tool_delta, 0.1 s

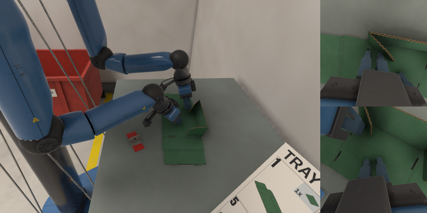R 84 524 593, 45 81 38, 65 0 -76, 17. L 137 507 674, 26 97 1, 2 0 -100, 16. Base. Camera 544, 2 61 79, 100 -3 0

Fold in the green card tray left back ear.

R494500506500498500500 L508508506500501500501 B500500500
